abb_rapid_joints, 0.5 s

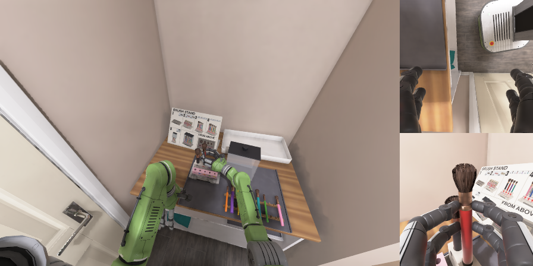R joints -3 -2 37 52 106 -51 10, 676 8 998, 68 73 0, 73 -68 0, 13, tips 19 -15 146, 18 14 146, -18 15 146, -18 -15 146. L joints -11 -57 96 78 118 153 116, 365 131 987, 3 -5 -100, -98 20 -4, 126, tips 18 74 147, 18 -74 147, -18 -74 147, -18 74 147. Torso joints 744. Base. Camera 118 5 1603, 78 5 -62, 6 -100 0
T_ROB_R: MoveAbsJ [-2.9,-2.0,37.4,52.4,106.0,-51.4,10.2], vmax, fine, tool0;
T_ROB_R: g_MoveTo 13.4;
T_ROB_R: Set_thumb [18.5,-15.2,146.4];
T_ROB_R: Set_index [18.4,14.2,146.1];
T_ROB_R: Set_middle [-18.4,14.5,145.7];
T_ROB_R: Set_ring [-18.4,-15.1,146.3];
T_ROB_L: MoveAbsJ [-11.2,-57.0,96.3,77.9,118.0,153.3,116.0], vmax, fine, tool0;
T_ROB_L: g_MoveTo 126.1;
T_ROB_L: Set_thumb [18.4,74.0,146.6];
T_ROB_L: Set_index [18.4,-74.1,146.5];
T_ROB_L: Set_middle [-18.4,-74.1,146.5];
T_ROB_L: Set_ring [-18.4,74.1,146.5];
Set_torso [744.0];
Set_base [0.0,0.0,0.0];

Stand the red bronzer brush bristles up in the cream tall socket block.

T_ROB_R: MoveAbsJ [-2.9,-1.2,35.6,51.8,107.6,-51.5,8.0], vmax, fine, tool0;
T_ROB_R: g_MoveTo 0.0;
T_ROB_R: Set_thumb [18.5,-1.3,140.2];
T_ROB_R: Set_index [18.4,-5.1,137.7];
T_ROB_R: Set_middle [-18.4,-2.6,138.5];
T_ROB_R: Set_ring [-18.4,4.8,137.2];
Set_base [0.1,0.0,0.0];
